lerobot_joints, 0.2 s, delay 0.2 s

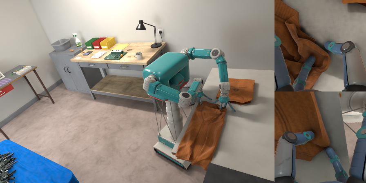R joints 77 9 -81 101 71 -91 -26, 302 45 816, 5 -5 -100, -66 74 -7, 36, tips 0 -24 123, 92 0 112, 0 25 123, -95 0 109. L joints 102 24 -118 74 -59 49 140, 506 69 814, -1 -7 -100, 10 99 -7, 29, tips 0 20 123, 96 0 109, 0 -23 123, -95 0 110. Torso joints 413. Base. Camera 1098 -1196 2000, -68 50 -54, 69 68 -23
{"right_j1.pos": 77.3, "right_j2.pos": 9.1, "right_j3.pos": -80.7, "right_j4.pos": 100.6, "right_j5.pos": 70.5, "right_j6.pos": -90.6, "right_j7.pos": -25.7, "right_grip.pos": 28, "right_thumb_x.pos": 0.0, "right_thumb_y.pos": -23.9, "right_thumb_z.pos": 123.2, "right_index_x.pos": 92.3, "right_index_y.pos": 0.0, "right_index_z.pos": 112.0, "right_middle_x.pos": 0.0, "right_middle_y.pos": 25.1, "right_middle_z.pos": 122.9, "right_ring_x.pos": -95.4, "right_ring_y.pos": 0.0, "right_ring_z.pos": 109.4, "left_j1.pos": 101.6, "left_j2.pos": 23.6, "left_j3.pos": -118.0, "left_j4.pos": 74.2, "left_j5.pos": -58.6, "left_j6.pos": 49.4, "left_j7.pos": 139.6, "left_grip.pos": 23, "left_thumb_x.pos": 0.0, "left_thumb_y.pos": 19.7, "left_thumb_z.pos": 123.5, "left_index_x.pos": 95.7, "left_index_y.pos": 0.0, "left_index_z.pos": 109.0, "left_middle_x.pos": 0.0, "left_middle_y.pos": -23.1, "left_middle_z.pos": 123.3, "left_ring_x.pos": -94.9, "left_ring_y.pos": 0.0, "left_ring_z.pos": 109.8, "t1.pos": 413.0, "forward.pos": 0.0, "left.pos": 0.0, "turn_left.pos": 0.0}

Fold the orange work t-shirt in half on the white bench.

{"right_j1.pos": 77.3, "right_j2.pos": 9.1, "right_j3.pos": -80.7, "right_j4.pos": 100.5, "right_j5.pos": 70.5, "right_j6.pos": -90.6, "right_j7.pos": -25.7, "right_grip.pos": 16, "right_thumb_x.pos": 0.0, "right_thumb_y.pos": -15.8, "right_thumb_z.pos": 123.3, "right_index_x.pos": 96.2, "right_index_y.pos": 0.0, "right_index_z.pos": 108.1, "right_middle_x.pos": 0.0, "right_middle_y.pos": 17.4, "right_middle_z.pos": 123.0, "right_ring_x.pos": -96.2, "right_ring_y.pos": 0.0, "right_ring_z.pos": 108.7, "left_j1.pos": 100.5, "left_j2.pos": 24.5, "left_j3.pos": -117.3, "left_j4.pos": 74.0, "left_j5.pos": -58.0, "left_j6.pos": 48.9, "left_j7.pos": 138.5, "left_grip.pos": 11, "left_thumb_x.pos": 0.0, "left_thumb_y.pos": 10.4, "left_thumb_z.pos": 123.2, "left_index_x.pos": 96.6, "left_index_y.pos": 0.0, "left_index_z.pos": 108.5, "left_middle_x.pos": 0.0, "left_middle_y.pos": -15.5, "left_middle_z.pos": 123.3, "left_ring_x.pos": -96.6, "left_ring_y.pos": 0.0, "left_ring_z.pos": 108.2, "t1.pos": 412.9, "forward.pos": 0.0, "left.pos": 0.0, "turn_left.pos": 0.0}
